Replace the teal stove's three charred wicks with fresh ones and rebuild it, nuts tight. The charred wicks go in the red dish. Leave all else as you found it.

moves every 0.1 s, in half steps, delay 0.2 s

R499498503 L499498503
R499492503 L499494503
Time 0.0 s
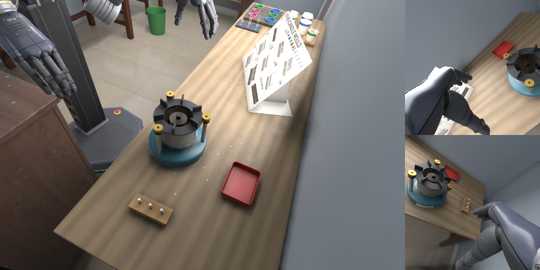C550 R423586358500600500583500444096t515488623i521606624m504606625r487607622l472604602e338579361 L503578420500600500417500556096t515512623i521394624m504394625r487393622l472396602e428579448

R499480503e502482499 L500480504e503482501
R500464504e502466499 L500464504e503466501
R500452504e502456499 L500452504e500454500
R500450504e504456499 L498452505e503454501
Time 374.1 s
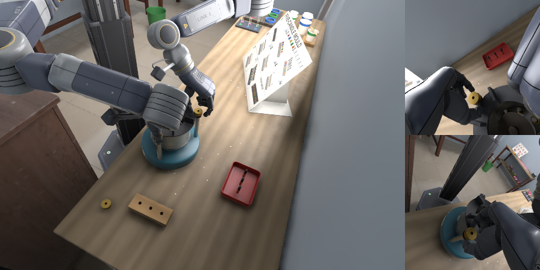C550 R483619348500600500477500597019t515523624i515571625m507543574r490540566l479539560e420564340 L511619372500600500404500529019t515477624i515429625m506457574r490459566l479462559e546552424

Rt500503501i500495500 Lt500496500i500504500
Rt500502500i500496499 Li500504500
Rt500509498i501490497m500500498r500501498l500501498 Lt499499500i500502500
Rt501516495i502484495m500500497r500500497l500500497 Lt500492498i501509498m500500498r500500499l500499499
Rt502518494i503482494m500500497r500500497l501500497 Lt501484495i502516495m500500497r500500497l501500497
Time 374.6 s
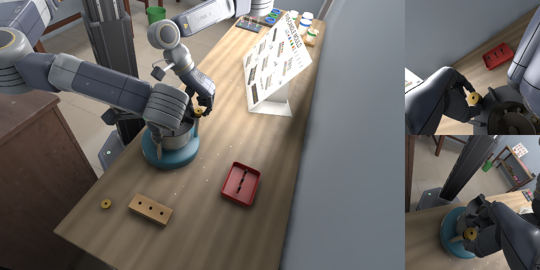C550 R483619348500600500477500597012t515527625i515565625m507543574r490540566l479539560e420563340 L511619372500600500404500529013t515473624i515433626m506457574r490459566l479462559e546552424

R499500503500506500500t502519494i503480493m500500497r500500497l501500498 L501498502500506500500t502481494i503518494m500500497l501499497
R499500503500522500500m500500497r500500497l501501498 L500498500500520500500t502480494i504519494m500500497r500500497
R499500503500540500500i503481494m500500497r500500497l500500498e467504492 L500498500500538500500i503519494m500500497r500500497l501500498
R499500503499560498500m500500497r500500497l500500498 L498498501498556501500m500500497l500500498
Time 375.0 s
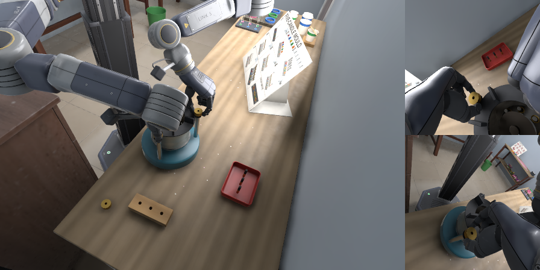C550 R483619348500600500481500598010t515528624i515564625m507543570r490540562l479539556e419564340 L511619372500600500405500532010t515471624i515435625m507457571r490459563l479461556e547552425

R500500500499578498500e422508488 L498498501498574501500m500500497r500500497l500500498e537480567
R500500500500594500500m500500497r500501497l500501498 L499498503500588500500
R498500501500600500500e402500498 L499498503500592500500m500500497r500499497l500499498e539486594
R498500501499594498500t503519494m500500497l500501498 L499500503500588500500e531486589
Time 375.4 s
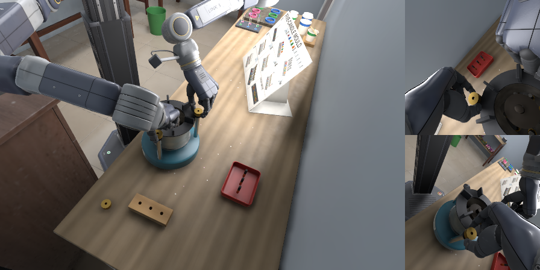C550 R483619348500600500530500595010t514528624i516564625m507544567r490540559l479540554e407565338 L511619372500600500431500572010t515471624i515435625m507456567r490459560l479461554e552549435

R498500501499584498500m500501498r499501499 L499498503498580501500m500500497l500499498
R498500501500574500500e446472506 L499498503499570503500m500499498r499499498l500499499e509484555
R498500501500568500500 L498500501501564502500
R498500501500564500500m500501499r500502499l500501499 L498500501500560500500
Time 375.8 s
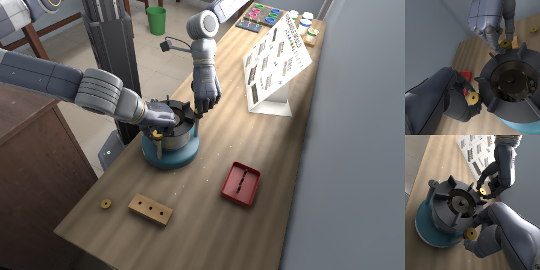C550 R483619348500600500583500555011t514528624i516564625m507544563r490541557l478541551e388563338 L511619373500600500487500599010t516471624i515435625m507456564r490459557l478459552e559546453

R498500501500558500500e485440506 L498498501498554501500
R498500501500550500500 L498498501498548501500
R499500503500544500500 L498498501500542500500
R499500503500540500500 L498498501500538500500
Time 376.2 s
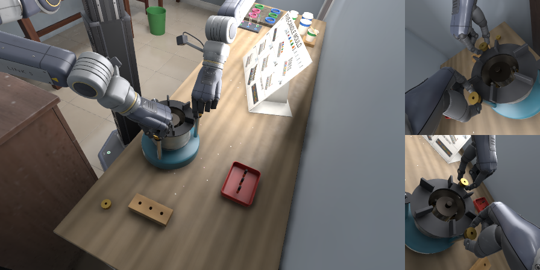C550 R483619348500600500599500513011t514529624i516564625m507545562r490543556l478542550e382553339 L511619372500600500529500596011t516471624i515435625m507456563r490458556l478459551e559543460

R499500503500540500500e514468503 L499500503500538500500
R499498503500540500500e511486500 L497498503500540500500
R499498503500542500500 L496498501500540500500
R499498503500542500500t505519494 L496498501500538500500
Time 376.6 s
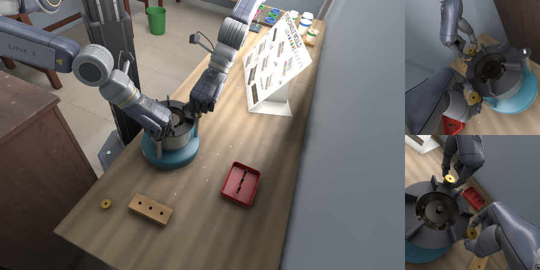C550 R483619348500600500598500483011t514529624i516564625m507545562r490543556l478542550e384542341 L511619372500600500556500583011t516471624i515435625m507456563r490458556l478459551e561551461

R499498503500542500500 L499498503500538500500
R499498503500540500500 L499498503499538498500
R499498503500540500500 L497498503499538498500e494516474
R499498503500542500500 L497498503500538500500
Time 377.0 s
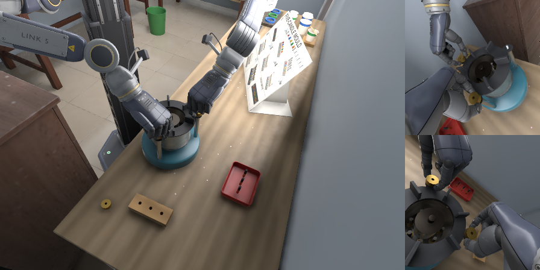C550 R483619348500600500588500453011t515529624i516564625m507545562r490543556l478542550e387542340 L511619372499600500577500564011t516471624i515435625m507456563r490458556l478459551e561560459

R499500503500540500500 L499500503500538500500
R499498503500538500500e534502499 L499498503500536500500
R499498503500530500500 L498498501500528500500e493504472
R499498503500516500500 L499498503500516500500t498481494m500499499r500499499
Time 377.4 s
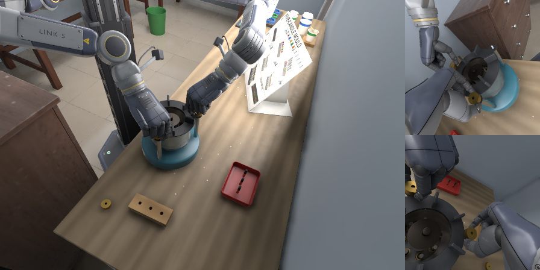C550 R483619348500600500571499430011t513529624i516564625m507545562r490543556l478542550e393544338 L511619372500600500592500539010t517470624i515435625m507456563r490458556l478459551e560564454

R498498501500506500500
R496498501
hold
hold
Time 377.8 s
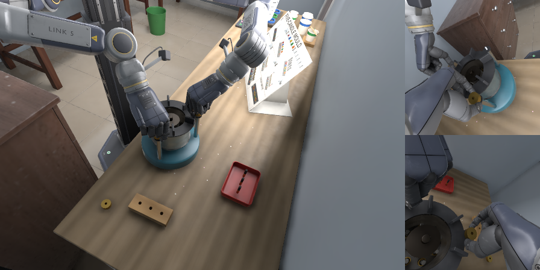C550 R483619348500600500563499422011t513528624i516564625m507545562r490543556l478542550e397543339 L511619372499600500596501530010t518470624i515435625m507455562r490457556l478459551e559565450

R499498503501512502500t507519494 L498498501499512498500t497482494i504520493
R499498503501526502500 L498498501499524498500
R499500503500532500500 L499498503500530500500
R497498503500534500500 L499498503500534500500
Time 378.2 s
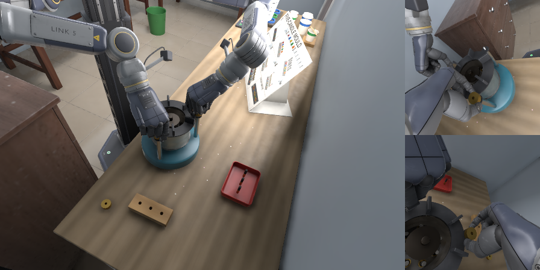C550 R483619348500600500558500419011t514528624i516564625m507545562r490543556l478542550e398543339 L511619372500600500597500524010t518470624i516435625m507455562r490457556l478459551e559565449

R496498501500532500500 L499498503502532499500e488496464
R496500501500528500500e529502504 L498498501502528499500
R494498502498518501500 L498498501500518500500
hold
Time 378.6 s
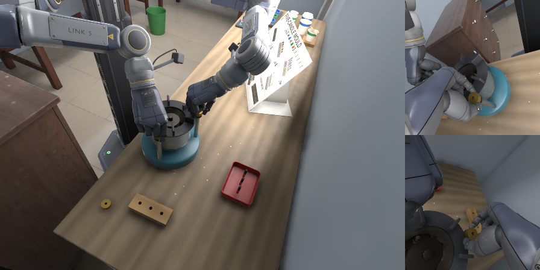C550 R484619348500600500537500407010t516529624i516564625m507545562r490543556l478542550e405545338 L511619372500600500600500501010t518470624i516435625m507455562r490457556l478459551e557565443

hold
L497498503499512498500
L497498503499524498500t496482494
L499498503500532500500
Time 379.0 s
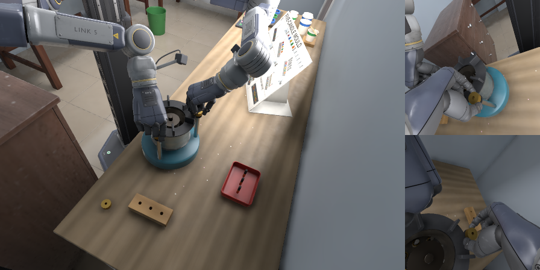C550 R484619348500600499533499405010t516529624i516564625m507545562r490543556l478542550e408545339 L511619372499600500600501494010t518470624i516435625m507455562r490457556l478459551e556565441

L499498503500534500500
L498498501500532500500e483492468
L498498501499528498500
L498498501499518498500
